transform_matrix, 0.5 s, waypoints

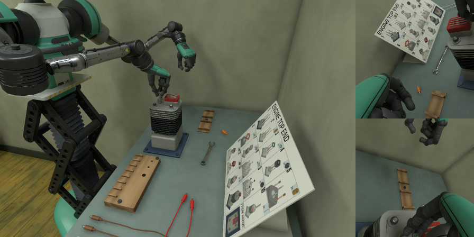R 444 66 254, 0 0 -100, 56 83 0, 1, tips 15 38 124, 24 53 125, 6 56 126, -10 41 57, -22 40 52. L 491 311 278, -1 2 -100, -77 64 2, 10, tips 18 -29 106, 18 -64 108, 7 -44 74, -10 -40 66, -21 -39 59. Base. Camera 747 -676 582, -25 83 -49, 96 28 -1
right matrix: -0.830 0.557 0.003 0.444 0.557 0.830 0.001 0.066 -0.002 0.003 -1.000 0.254; gripper: 0.001; thumb: 0.015 0.038 0.124; index: 0.024 0.053 0.125; middle: 0.006 0.056 0.126; ring: -0.010 0.041 0.057; little: -0.022 0.040 0.052
left matrix: -0.640 -0.769 -0.009 0.491 -0.769 0.639 0.018 0.311 -0.008 0.019 -1.000 0.278; gripper: 0.010; thumb: 0.018 -0.029 0.106; index: 0.018 -0.064 0.108; middle: 0.007 -0.044 0.074; ring: -0.010 -0.040 0.066; little: -0.021 -0.039 0.059
base: 0.000 0.000 0.000

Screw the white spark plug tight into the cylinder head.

right matrix: -0.004 1.000 0.006 0.445 1.000 0.004 0.003 0.067 0.003 0.006 -1.000 0.255; gripper: 0.000; thumb: 0.017 0.053 0.119; index: 0.022 0.046 0.122; middle: 0.006 0.046 0.121; ring: -0.010 0.042 0.056; little: -0.022 0.041 0.051
left matrix: -0.640 -0.769 -0.009 0.491 -0.769 0.639 0.019 0.311 -0.009 0.019 -1.000 0.278; index: 0.017 -0.064 0.108; middle: 0.006 -0.044 0.074
